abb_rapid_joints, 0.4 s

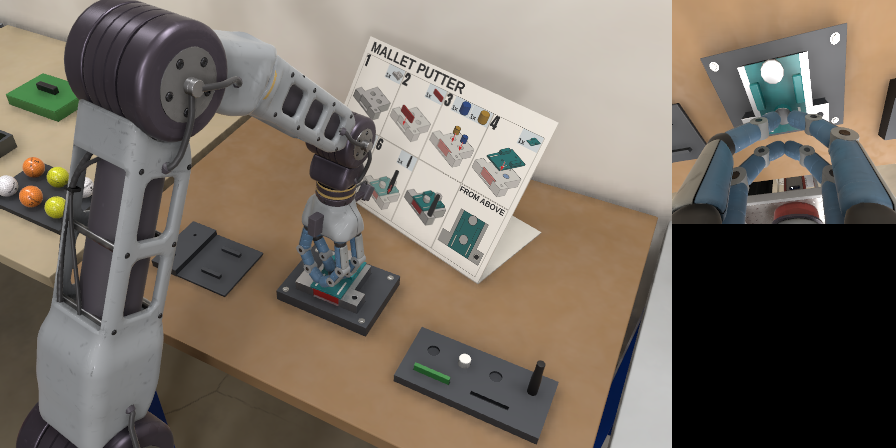R joints 6 20 115 1 53 94, 747 -47 73, -13 2 -99, -18 -98 0, 6, tips 18 -11 146, 18 12 146, -18 6 144, -18 -6 144. Torso joints 332. Base. Camera 108 -421 842, 65 36 -67, 48 -88 -1
MoveAbsJ [6.4,19.7,115.1,0.6,52.8,93.6], vmax, fine, tool0;
g_MoveTo 6.4;
Set_thumb [18.1,-10.6,145.5];
Set_index [18.4,11.8,146.2];
Set_middle [-18.4,5.9,144.0];
Set_ring [-18.4,-5.8,144.0];
Set_torso [332.4];
Set_base [0.0,0.0,0.0];

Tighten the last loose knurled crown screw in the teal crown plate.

MoveAbsJ [8.2,19.0,116.8,9.1,48.5,142.6], vmax, fine, tool0;
g_MoveTo 0.4;
Set_thumb [18.5,-9.2,144.7];
Set_index [18.4,5.7,143.8];
Set_middle [-18.4,6.3,143.8];
Set_ring [-18.4,-6.2,143.8];
Set_base [0.0,-0.1,0.0];
